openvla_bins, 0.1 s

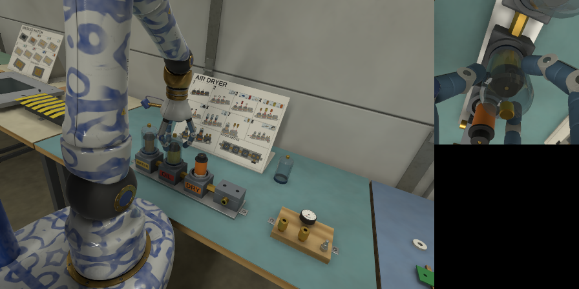R -131 -3 739, -13 86 49, 59 -33 74, 48, tips 0 -32 146, 32 6 146, -22 23 146. Base. Camera 510, 13 -87 -48

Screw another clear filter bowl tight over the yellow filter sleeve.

128 128 128 128 128 128 91 128 128 128 129 129 128 126 128 128 128 128 128
